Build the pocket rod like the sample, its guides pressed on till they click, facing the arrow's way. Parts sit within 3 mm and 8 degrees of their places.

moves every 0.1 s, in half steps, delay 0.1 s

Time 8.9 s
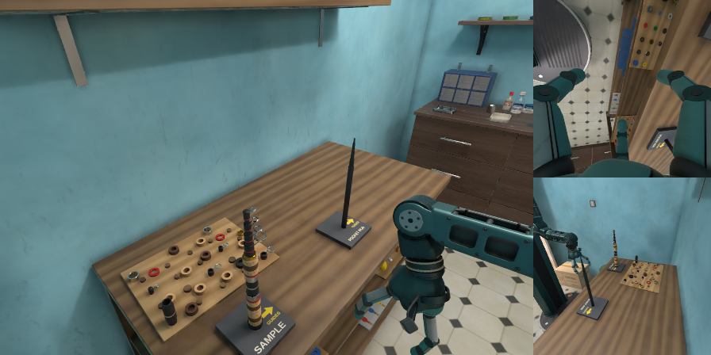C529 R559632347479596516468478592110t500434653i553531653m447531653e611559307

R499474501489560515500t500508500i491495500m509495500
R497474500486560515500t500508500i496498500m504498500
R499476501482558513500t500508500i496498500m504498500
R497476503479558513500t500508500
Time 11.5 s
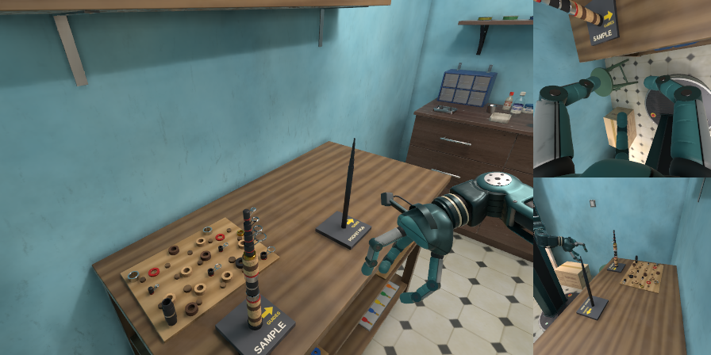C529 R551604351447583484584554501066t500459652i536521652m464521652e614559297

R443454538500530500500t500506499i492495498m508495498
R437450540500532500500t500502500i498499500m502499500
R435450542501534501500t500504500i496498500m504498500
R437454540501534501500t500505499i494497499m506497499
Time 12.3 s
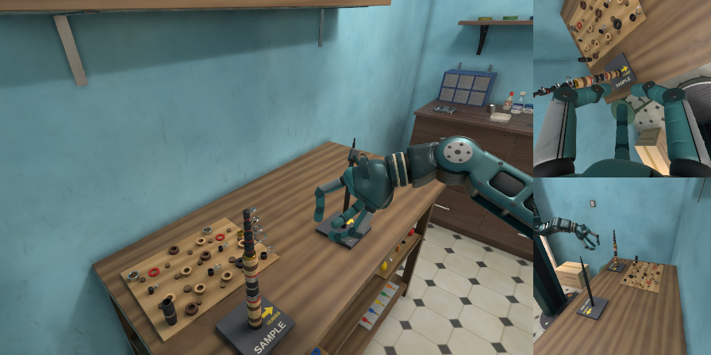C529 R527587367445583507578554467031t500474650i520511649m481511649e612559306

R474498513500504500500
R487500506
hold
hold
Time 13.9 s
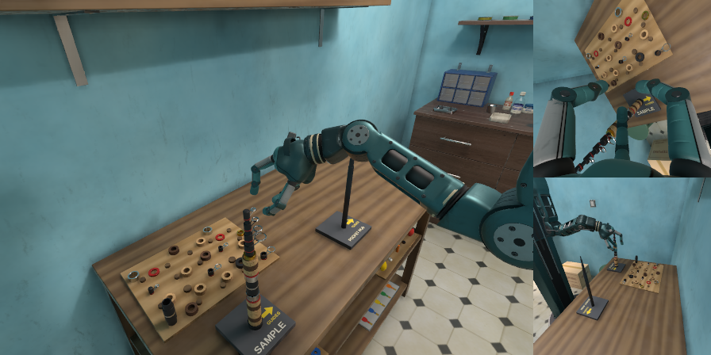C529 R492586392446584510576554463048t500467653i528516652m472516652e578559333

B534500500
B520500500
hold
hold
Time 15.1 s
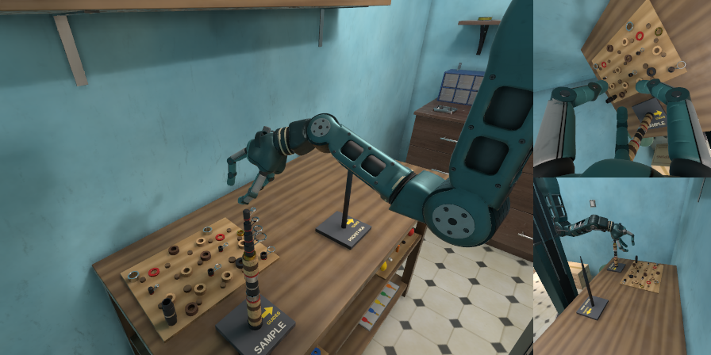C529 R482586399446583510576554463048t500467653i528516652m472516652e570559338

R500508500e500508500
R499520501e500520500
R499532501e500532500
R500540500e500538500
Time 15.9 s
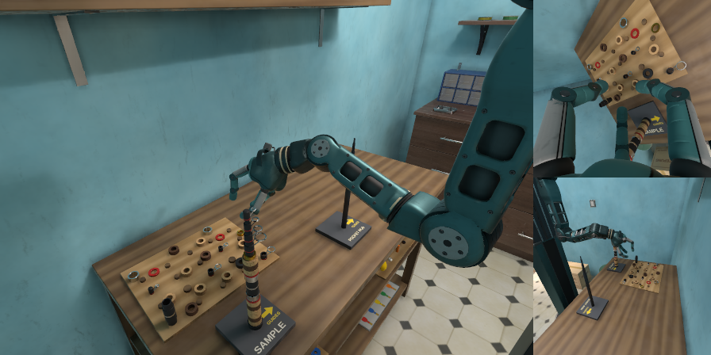C529 R482600399446583510576554463048t500467653i528516652m472516652e570572338

R500540500e500542500
R500542500e500542500
R500542500e500542500
R500540500e500542500
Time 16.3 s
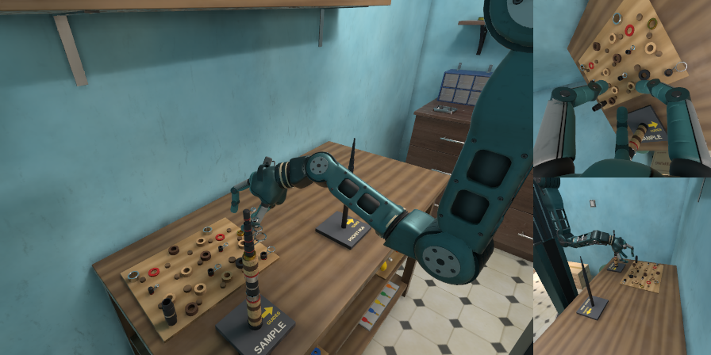C529 R482607399446583510576554463048t500467653i528516652m472516652e570579338

R500540500e500542500
R500540500e500542500
R500542500e500542500
R500542500e500542500
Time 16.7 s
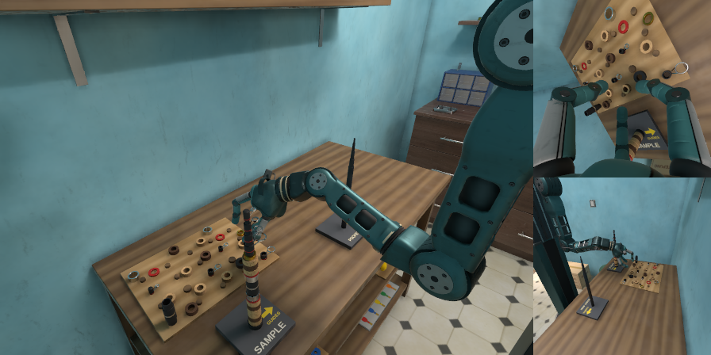C529 R482616399446583510576554463048t500467653i528516652m472516652e570588338

R500540500e500542500
R500542500e500542500
R500542500e500542500
R500540500e500542500
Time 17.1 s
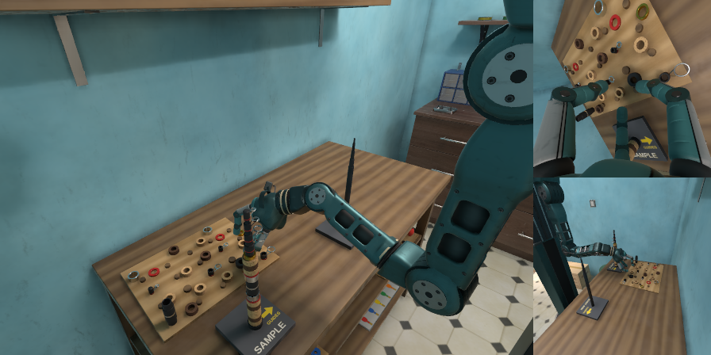C529 R482627399446583510576554463048t500467653i528516652m472516652e570600338

R500530500e499542501
R500520500e499532501
hold
hold
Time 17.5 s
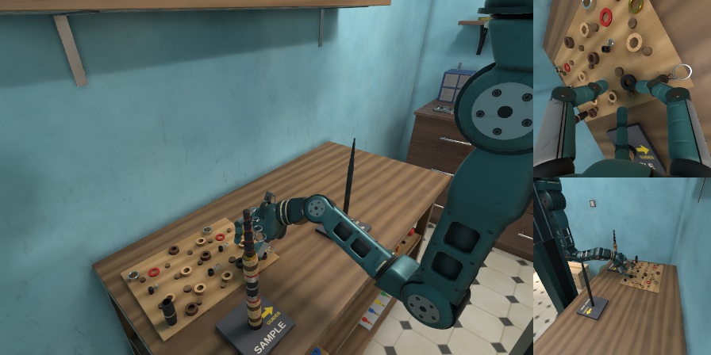C529 R482633399446583510576554463048t500467653i528516652m472516652e570606338

hold
hold
hold
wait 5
R490514504
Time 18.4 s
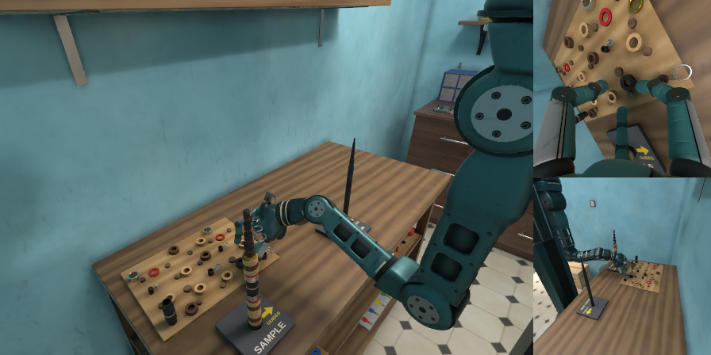C529 R482633399446583510576554463048t500467653i528516652m472516652e570606338

R477528507
R470536508
R471536507
R478532506
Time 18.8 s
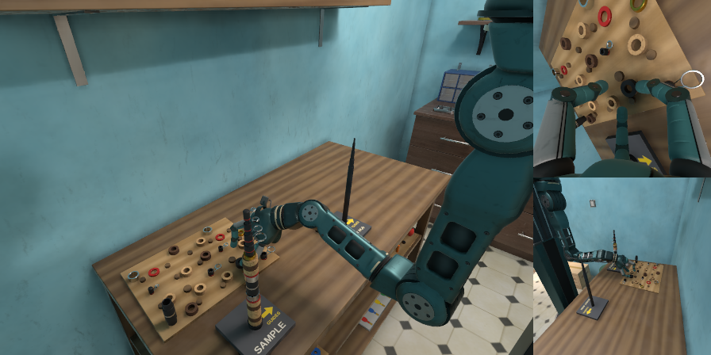C529 R478637401446583510576554463048t500467653i528516652m472516652e568606340

R484524503
R491512502
hold
hold
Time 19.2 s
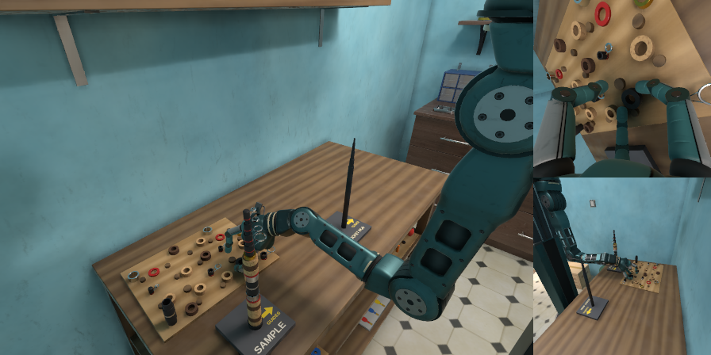C529 R475642402446583510576554463047t500467653i527516652m472516652e566605342

R500504500t500506500i496498501m505497500
R500506500t500512500i491495501m509495500
R499508499t500503499i498499499m503498499
R499508499t500506498i493496498m507496498
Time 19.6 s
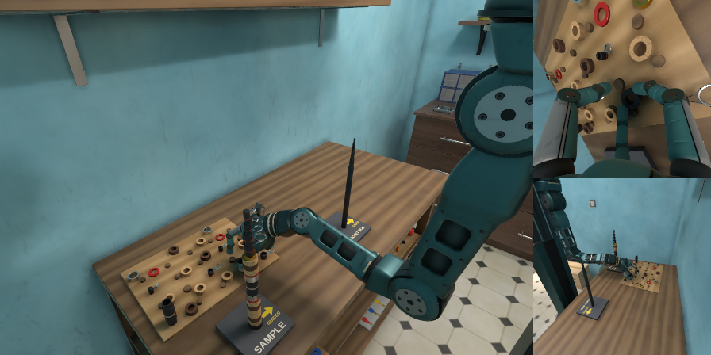C529 R475643402446583511576554464035t500475653i522513653m477513653e566606342

Ri495497497m507496497
Rt500505499i494496499
R499498499m507496498
R499488499
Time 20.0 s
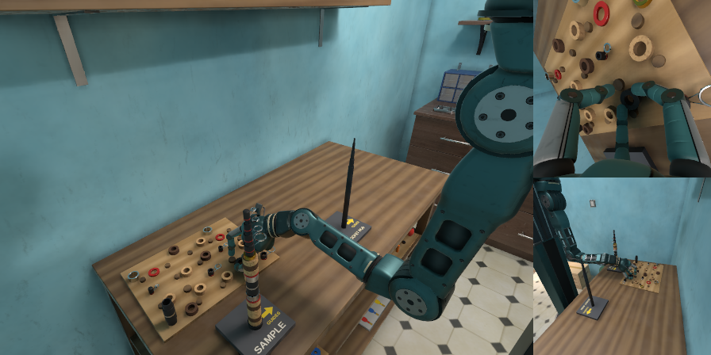C529 R475643402446583511576554463031t500479651i521512652m478513652e566606342

R500478500i494497498
R500472500
R500472500
R500476500
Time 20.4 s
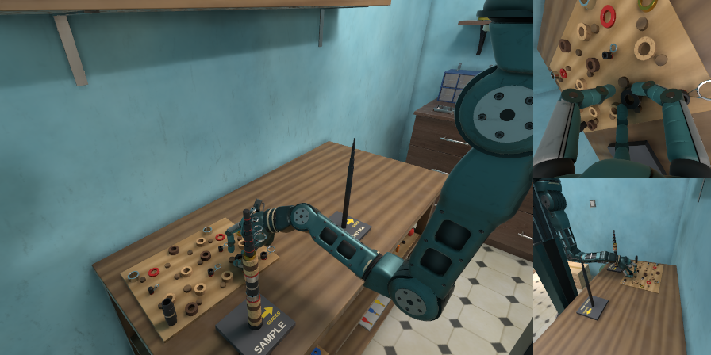C529 R475638401446583510576554463031t500480651i522512652m478513652e566605342

R500486500
hold
hold
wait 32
R506482503504502504500
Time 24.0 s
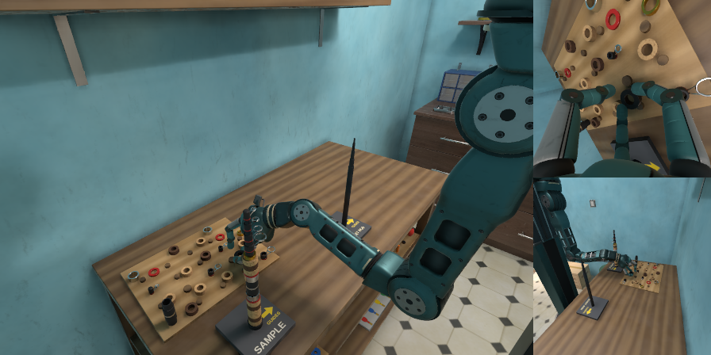C529 R475636401446583510576554463031t500480651i522512652m478513652e566605343

R512460505505502509500
R518440505505502512500
R521428508505502514500
R526414511501502516500
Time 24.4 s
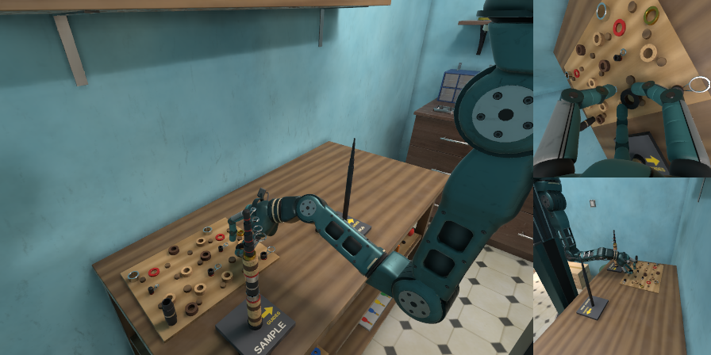C529 R477628402442580514572559464031t500480651i522512652m478513652e568606341

R532406512496500517500
R533400513498496518500
R536400513499494517500
R537400515502494514500
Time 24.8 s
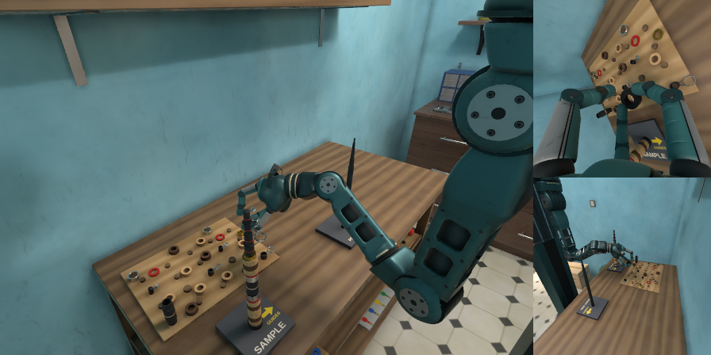C529 R483608405432572513564568464031t500480651i522512652m478513652e568606341

R539402516504492513500
R543402515508492509500
R546404518512492508500
R549406518517492504500
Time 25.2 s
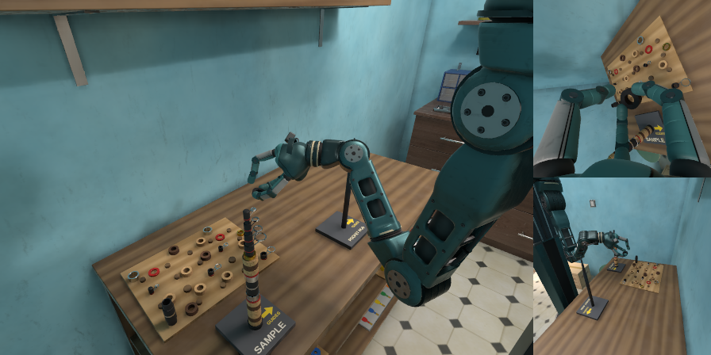C529 R492586408424565512559575470031t500480651i522512652m478513652e566605350

R553408520518492500500
R557412521523492496500
R562416525526494493500
R571424528525498489500
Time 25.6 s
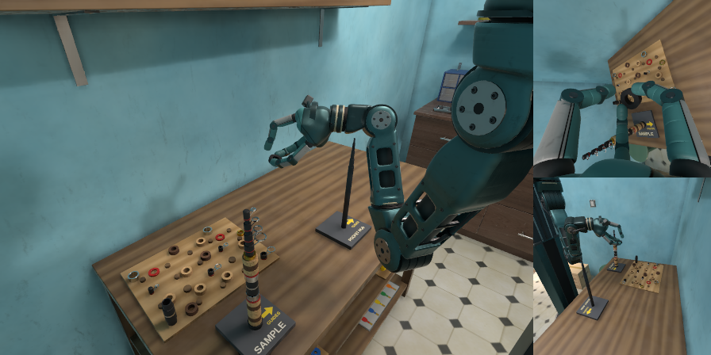C529 R505564413424562518561578487031t500480651i522512652m478513652e566598371

R576434531521500484500
R582450534514502479500
R584470537504504478500
R584492537491504478500
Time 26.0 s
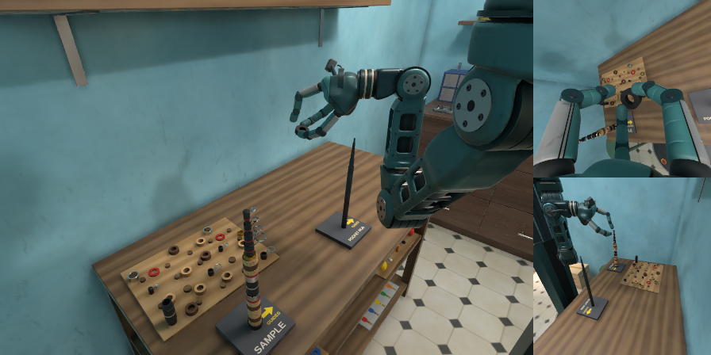C529 R520552419431567526569572497031t500480651i522512652m478513652e572590386

R583512533478502479500
R578524527470502484500
R571530522467502490500
R564532518469504493500
